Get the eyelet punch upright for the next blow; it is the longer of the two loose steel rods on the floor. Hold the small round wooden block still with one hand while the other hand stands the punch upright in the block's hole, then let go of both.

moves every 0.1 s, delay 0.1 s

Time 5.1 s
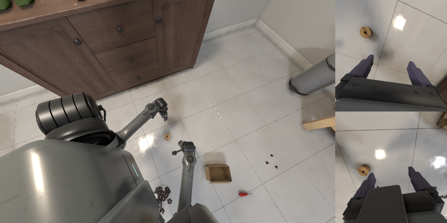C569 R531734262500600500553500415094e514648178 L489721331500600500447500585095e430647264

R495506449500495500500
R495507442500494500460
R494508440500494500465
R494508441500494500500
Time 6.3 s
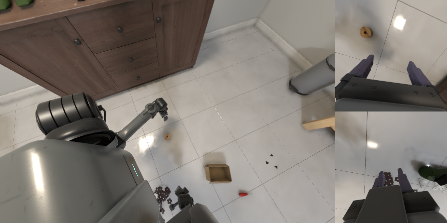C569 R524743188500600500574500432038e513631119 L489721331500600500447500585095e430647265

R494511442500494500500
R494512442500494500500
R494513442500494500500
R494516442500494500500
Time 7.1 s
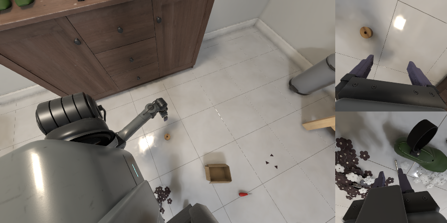C569 R518757137500600500585500447038e516617105 L489721331500600500447500585095e430647265

R498531478
R499525490
R499517497499499500500
R500508499
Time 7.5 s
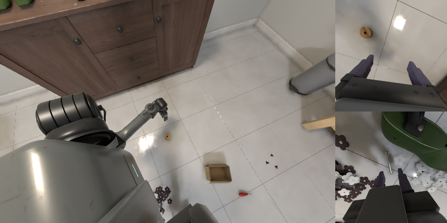C569 R517771125500600500587501450038e513627114 L489721331500600500447500585095e430647264

hold
R501500498
hold
R500501501500500500484
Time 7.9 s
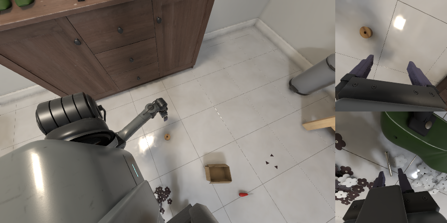C569 R517772125500600500587500451038e513627114 L489721331500600500447500585095e430647264

R499506503
R498511503501500499500
R498512502
R499510500500500500492
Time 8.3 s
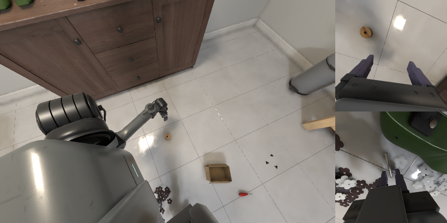C569 R517775126500600500587500451022e512630117 L489721331500600500447500585095e430647264

R500508500
R501505500499499500500
R500502501500491500500
R499502501500482500500
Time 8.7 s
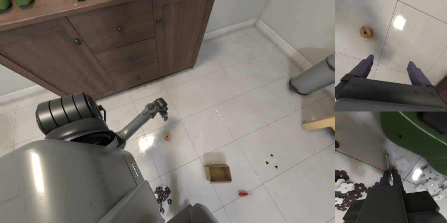C569 R517778126500600500587500451014e511633121 L489721331500600500447500585095e430647265

R498502502500476500500
R497502503500472500500
R497502503500470501500
R498501501500471501500
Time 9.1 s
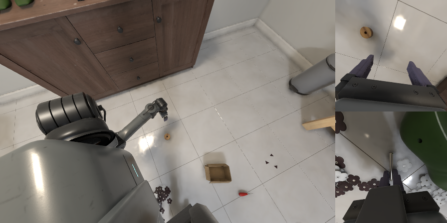C569 R516778126501600500599499483014e514633121 L489721330500600500447500585095e430647265

R499501500500476500500
R500501498500499500500
hold
R499500501
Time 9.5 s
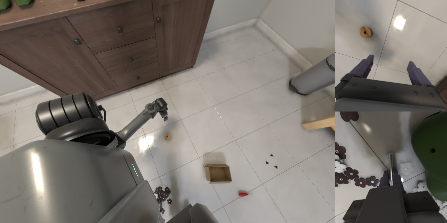C569 R516778126500600500600500500014e516633121 L489721331500600500447500585095e430647264

hold
R500500500
hold
R500500500500498500500
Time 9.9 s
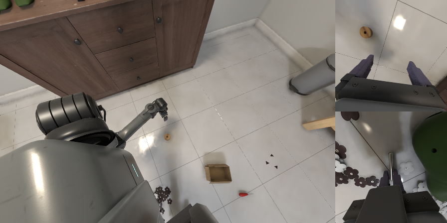C569 R516778126500600500600500500014e516633121 L489721331500600500447500585095e430647264

R499500501500487500500
R498500503497480500500
R498499507489488499500
R498498512480499497512
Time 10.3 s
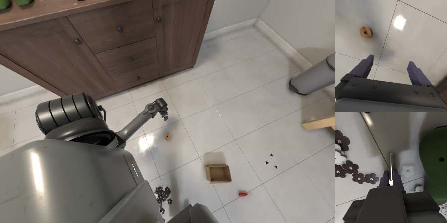C569 R515778127501600493598500519014e517633123 L489721330500600500447500585095e430647265

R497498516472505495500
R498497519469506495500
R499498519472506496500
R501498515478505497500
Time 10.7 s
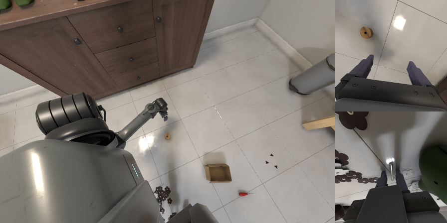C569 R515777133505590456599500513026e515639131 L489721331500600500447500585095e430647265

R500499510488503499500
hold
R501500499500500500500
hold
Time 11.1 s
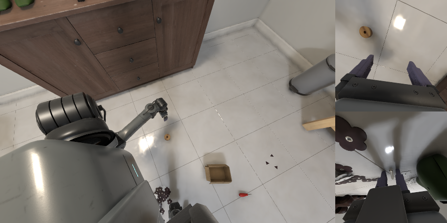C569 R515776136505582442600500509026e513644143 L489721331500600500447500585095e430647264

R500501498 L500500498500499500488
R500503500500504500500 L499501495500496501500
R501504501501506500500 L499502492499495501500
R501504501501504500500 L499502494499496501500
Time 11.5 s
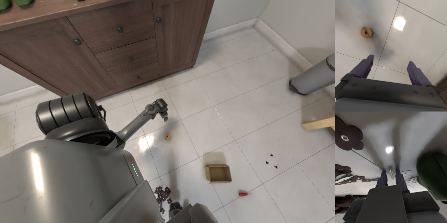C569 R515776136503581442600500505026e513644144 L489721329499600500444500583095e430647264

Le497501506
R501504500 Le496501511
Le498501510
L500499501e499501510
